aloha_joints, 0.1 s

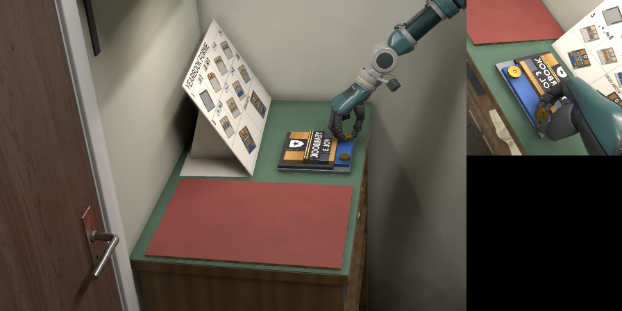R joints 43 104 -81 112 104 -16 -25, 365 -434 38, 0 0 -100, 95 32 0, 17, tips 14 30 124, 23 61 125, 8 64 125, -10 40 58, -22 40 53. Torso joints 735. Base. Camera 476 1348 1096, 9 -85 -52, -99 -6 -9
[0.751, 1.814, -1.415, 1.946, 1.817, -0.275, -0.428, 0.18, 0.014, 0.030, 0.124, 0.023, 0.061, 0.125, 0.008, 0.064, 0.125, -0.010, 0.040, 0.058, -0.022, 0.040, 0.053, 0.735, 0.000, 0.000, 0.000]

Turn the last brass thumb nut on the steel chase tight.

[0.864, 1.801, -1.479, 1.897, 2.052, -0.392, -0.779, 0.18, 0.014, 0.029, 0.124, 0.024, 0.061, 0.125, 0.008, 0.065, 0.125, -0.010, 0.040, 0.060, -0.021, 0.040, 0.055, 0.735, 0.000, 0.000, 0.000]
